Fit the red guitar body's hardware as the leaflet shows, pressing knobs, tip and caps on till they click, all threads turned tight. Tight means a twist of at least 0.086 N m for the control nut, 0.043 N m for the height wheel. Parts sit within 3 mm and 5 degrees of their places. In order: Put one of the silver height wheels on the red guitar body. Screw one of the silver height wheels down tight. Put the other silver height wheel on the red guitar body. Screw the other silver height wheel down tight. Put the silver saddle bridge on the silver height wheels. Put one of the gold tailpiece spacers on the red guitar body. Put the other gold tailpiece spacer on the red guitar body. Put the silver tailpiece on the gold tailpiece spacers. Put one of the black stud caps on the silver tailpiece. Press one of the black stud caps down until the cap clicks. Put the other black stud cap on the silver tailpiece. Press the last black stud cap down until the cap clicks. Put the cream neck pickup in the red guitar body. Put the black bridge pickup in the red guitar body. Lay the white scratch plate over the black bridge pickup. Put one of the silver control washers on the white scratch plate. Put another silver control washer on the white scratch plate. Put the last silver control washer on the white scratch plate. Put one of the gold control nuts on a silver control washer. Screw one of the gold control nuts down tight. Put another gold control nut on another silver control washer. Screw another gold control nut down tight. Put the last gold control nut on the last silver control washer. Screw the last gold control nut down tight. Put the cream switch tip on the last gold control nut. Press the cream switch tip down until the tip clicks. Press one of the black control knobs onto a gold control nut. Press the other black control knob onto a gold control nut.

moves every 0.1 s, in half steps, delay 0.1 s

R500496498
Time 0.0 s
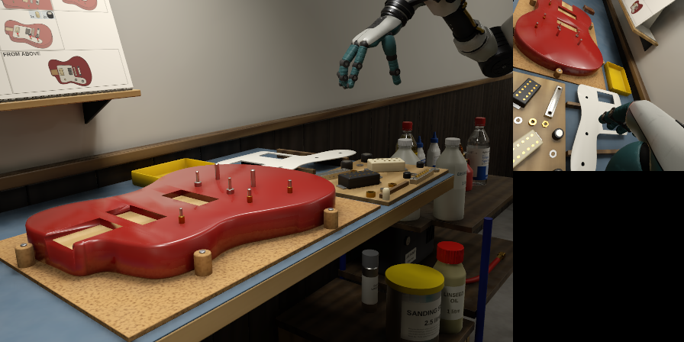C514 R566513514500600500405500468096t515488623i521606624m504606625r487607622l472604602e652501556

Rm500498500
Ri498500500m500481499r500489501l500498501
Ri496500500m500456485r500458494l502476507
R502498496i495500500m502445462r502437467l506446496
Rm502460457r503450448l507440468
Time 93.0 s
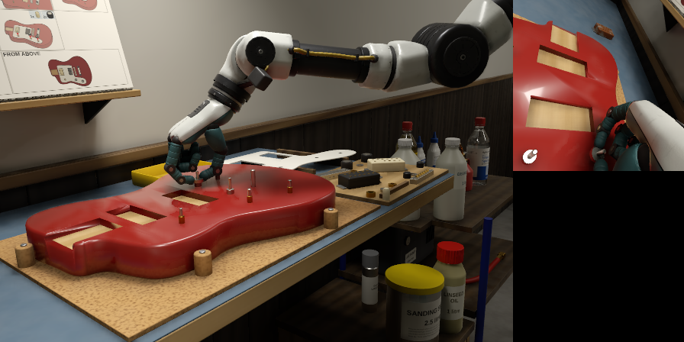C514 R477547440500600500405500468002t514534606i521560608m506544576r491541567l479540560e579499446

hold
Rt504503498i499497498
Rt503500499i499501499
Rt503497500i499505500
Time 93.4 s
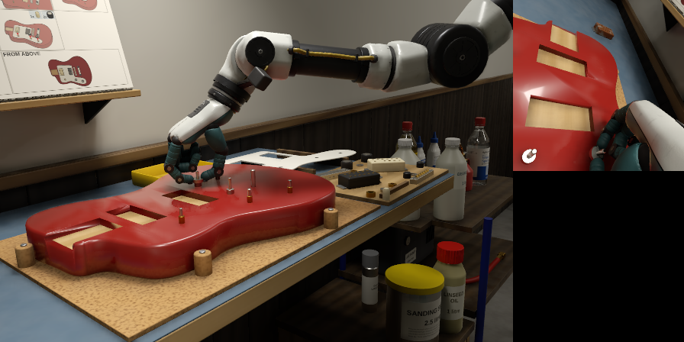C514 R477547440500600500405500468004t517533606i518561608m506544576r491541567l479540560e579499446

Rt502496500i499505500
hold
hold
Rt499500500
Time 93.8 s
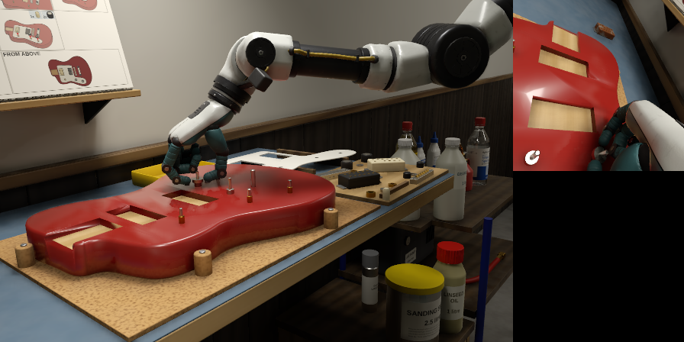C514 R477548439500600500405500468010t519530606i517566608m506544576r491541567l479540560e579499446

Rt500501500
Rt499499500m500500499
Rt499498500r500499499l500499499
Rm500500499
Rt500504500i501495500
Rt500505500
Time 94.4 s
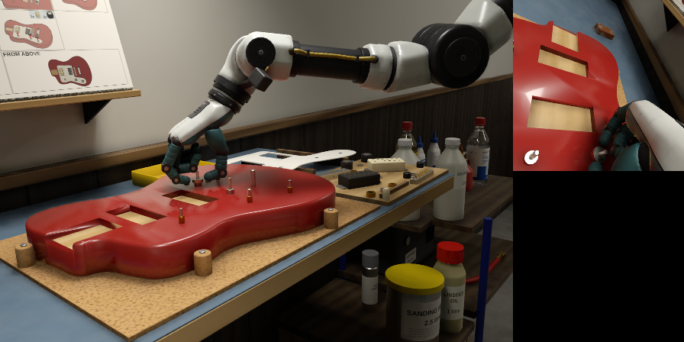C514 R477548439500600500405500468011t518528606i517565608m507544575r491540566l479540560e579499446

Ri501495500
Rt499500500i500495500
Rt500501499i500497498m500500499
Rt501507496i502492495m500500497r499500498l500500498
Rt502513493i503487492r499500497
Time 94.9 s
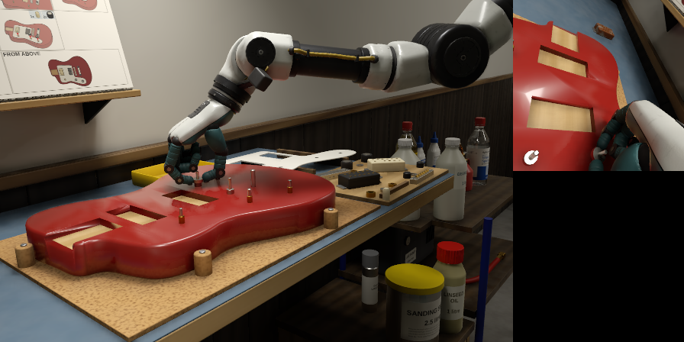C514 R477548439500600500405500469005t518532606i518560608m507544574r491540566l479539559e579499446

Rt501513493m500500497l501500497
Rt501514493i501486492m500500497r500500497
Ri501486493m500500497r500500497l501501498
R504496497500502500500m500500497l500500498
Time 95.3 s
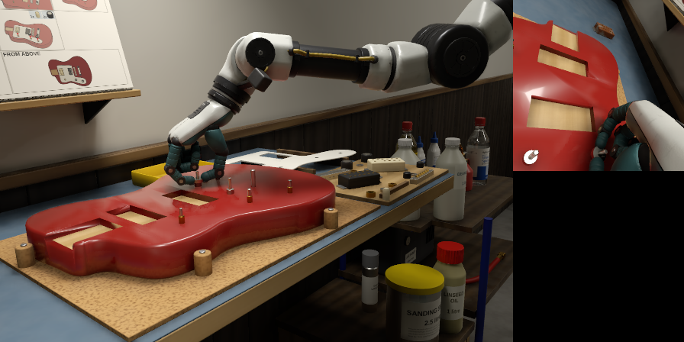C514 R477548440500600500405500469002t518534605i524558607m507544570r490540562l479540556e579499446

R504496497500504500500m500500497r500500497l500500498
R502496500502508500500
R502496500500510500500t504514493m500500497r500501497l500501498
R502496500500510500500
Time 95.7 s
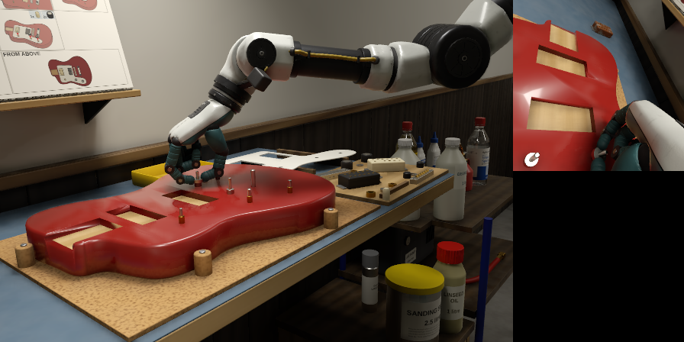C514 R477548439500600500404500472002t516534606i518559608m507544567r490540559l479540554e580500445

Rm500500497r500501498l500501498
R502498498500504500500
R502498498500504500500
R502498498500504502500i503486492m500501499r500501499l500501499
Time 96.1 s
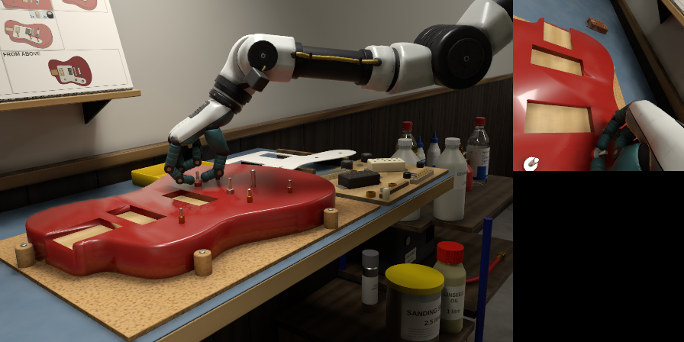C514 R477548439500600500403500476003t517534606i518559608m507544564r490541557l478541552e580500445

R502498498500504502500
R502498500500504500500
R502496500500504500500r499502499
R502496498500504500500
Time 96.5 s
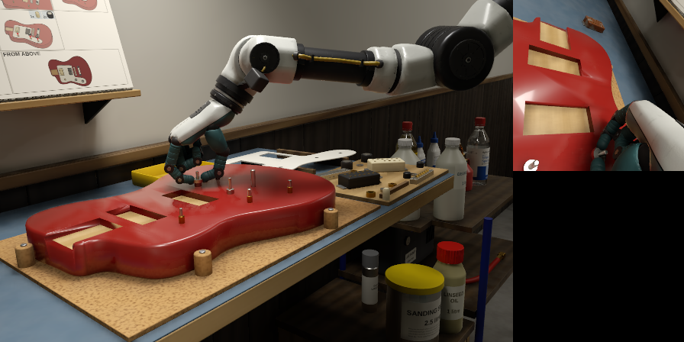C514 R477548439500600500402500479003t517534606i518559608m507545563r490542556l478542551e580500445

hold
R502498498500504500500
hold
R502496498500504500500
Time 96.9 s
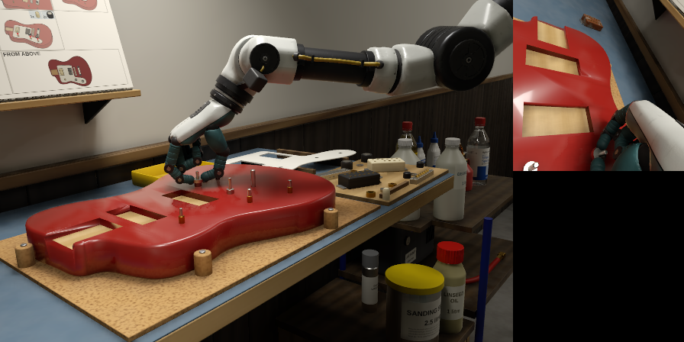C514 R477548439500600500402500481003t517534606i518559608m507545563r489543555l478542551e581501444

R502496498500504500500
hold
R502498498500504500500
hold
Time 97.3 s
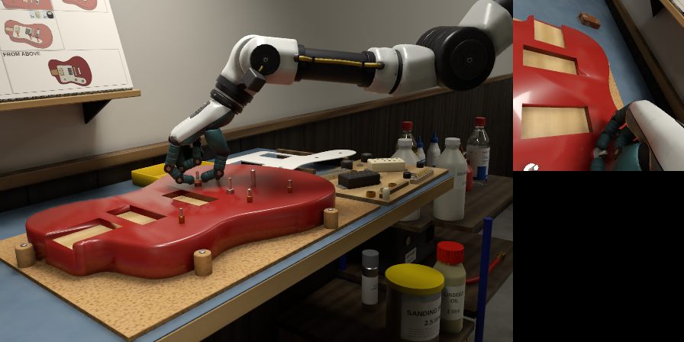C514 R477548439500600500401500483003t517534606i518559608m507545563r489543555l478542551e581501444

R502498498500504500500
R502498498500504500500
R502498498500508502500
R502496500500510502500
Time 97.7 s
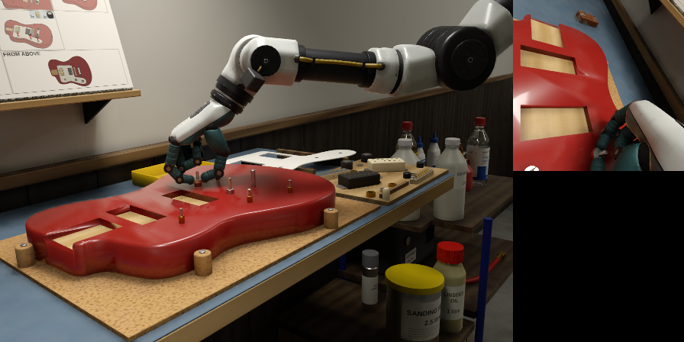C514 R477548439500600500401500486003t516534606i518559608m507545563r489543555l478542551e581501443

R502498500502510500500
R502498500502508500500
R502498498500508500500
hold
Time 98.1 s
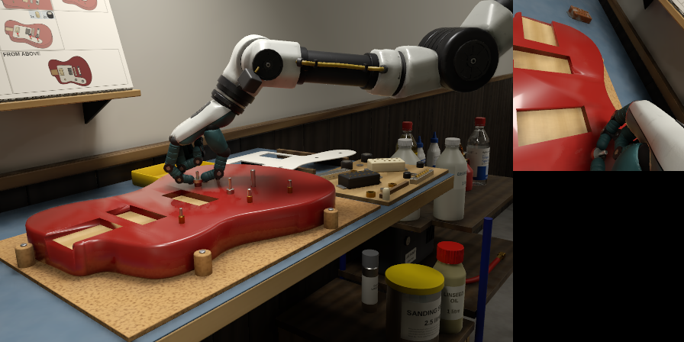C514 R477548439500600500400500492003t516534606i519559608m507545563r489543555l478542551e581501443

R502498500500504500500
R502496500500504500500t505514493
hold
R502498498500504500500
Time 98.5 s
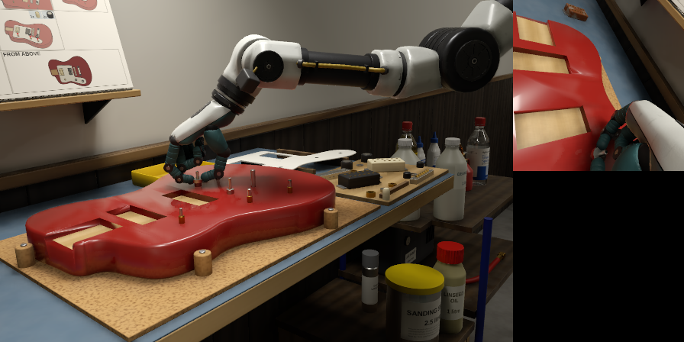C514 R477548440500600500400500495003t517534606i519559608m507545563r489543555l478542551e581501442

R502498498500506500500
R502496498500506500500
R502496498500506502500
R502496498500498500500
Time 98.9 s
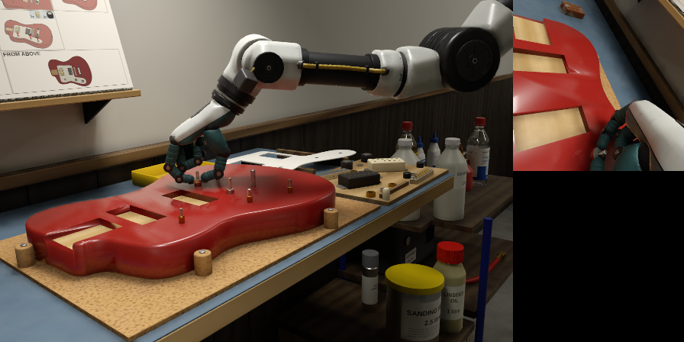C514 R477548440500600500400500498003t517534606i519559608m507545563r489543555l478542551e581501442

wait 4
Rt503509496i501491496
Rt500502499i500498499
Rt500498500i500501500
Rt500496501i500503500
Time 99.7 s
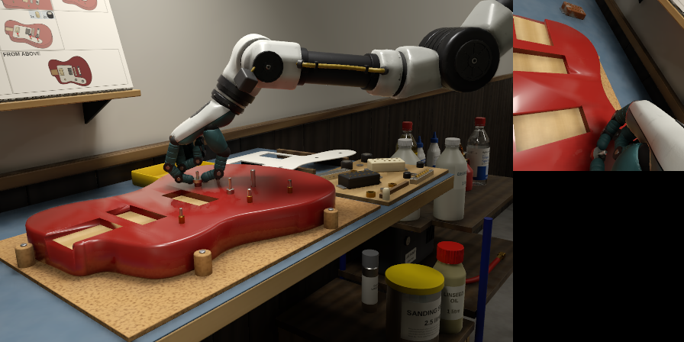C514 R477547439500600500400500496005t516533606i518560608m507545563r489543555l478542551e581501442

Rt500493501i499507499m500499502r500499501l500499501
Rt500493501i499507499m500499506r500499502l500500503
Rt501497500m500498507r500498506l500499504
Rt501501499i500501500m500499507r500499504l501498506
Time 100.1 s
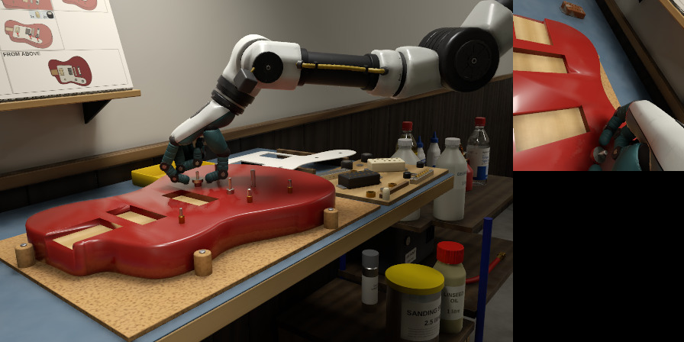C514 R477548440501600500400501497015t517525607i517567607m507543568r490542558l478542554e581501442

R502494498m500500505r501497504l501499503
R502488498m500501504r500499505l501500502
R502476498l500500502
R504462499500500502500r500501503
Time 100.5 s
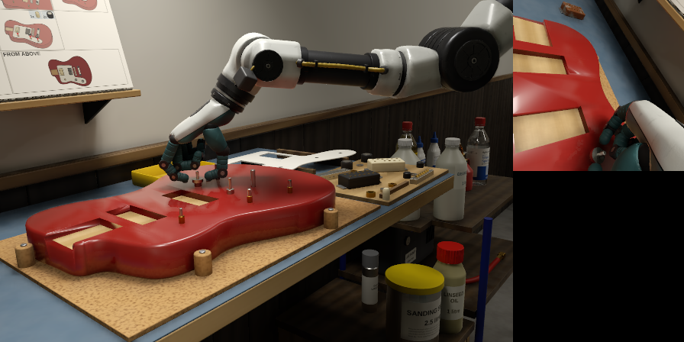C514 R477546440501600500400501497013t517527606i517567607m507544574r490540565l478540558e581501442

R504452499
R504448499l501499501
R502452498
R502464498
